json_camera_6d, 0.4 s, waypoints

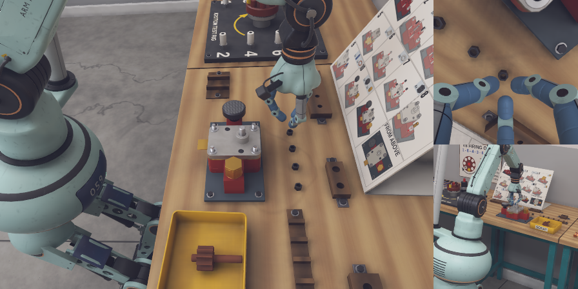R 158 -59 723, 6 69 72, -19 -70 68, 15, tips 0 -17 146, 13 7 145, -13 7 145. Base. Camera 1359, -7 -69 -72
{"arm": {"position": [0.158, -0.059, 0.723], "rotation": [-0.980, 0.179, -0.082, -0.186, -0.705, 0.684], "gripper": 0.015, "thumb": [0.000, -0.017, 0.146], "index": [0.013, 0.007, 0.145], "middle": [-0.013, 0.007, 0.145]}, "base": [0.000, 0.000, 0.000]}

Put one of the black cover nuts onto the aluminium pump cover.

{"arm": {"position": [0.158, -0.057, 0.724], "rotation": [-0.980, 0.183, -0.077, -0.185, -0.705, 0.685], "gripper": 0.020, "thumb": [0.000, -0.018, 0.146], "index": [0.016, 0.009, 0.146], "middle": [-0.016, 0.009, 0.146]}, "base": [0.000, 0.000, 0.000]}
